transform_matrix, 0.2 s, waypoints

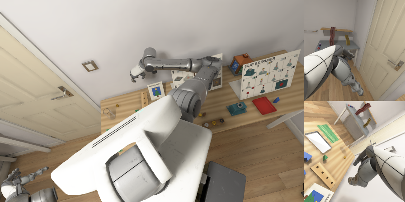R 467 -493 1100, 18 -19 -97, 72 70 0, 27, tips 14 20 134, 17 81 135, 6 47 80, -11 44 71. L 608 225 1258, 45 -53 -72, -83 -55 -11, 104, tips 9 10 133, 25 -112 135, 6 -113 135, -11 -113 131. Base. Camera 11 -11 1853, 33 -40 -86, -90 -42 -15
right matrix: -0.673 0.717 0.181 0.467 0.692 0.697 -0.187 -0.493 -0.261 -0.001 -0.965 1.100; gripper: 0.027; thumb: 0.014 0.020 0.134; index: 0.017 0.081 0.135; middle: 0.006 0.047 0.080; ring: -0.011 0.044 0.071
left matrix: 0.340 -0.825 0.450 0.608 -0.646 -0.553 -0.526 0.225 0.683 -0.112 -0.722 1.258; gripper: 0.104; thumb: 0.009 0.010 0.133; index: 0.025 -0.112 0.135; middle: 0.006 -0.113 0.135; ring: -0.011 -0.113 0.131
base: 0.000 0.000 0.000

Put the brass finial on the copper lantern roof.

right matrix: -0.673 0.717 0.182 0.466 0.692 0.697 -0.185 -0.493 -0.260 0.002 -0.966 1.100; thumb: 0.013 0.020 0.134
left matrix: 0.341 -0.825 0.451 0.607 -0.647 -0.554 -0.524 0.225 0.682 -0.113 -0.723 1.258
base: 0.009 0.011 0.010
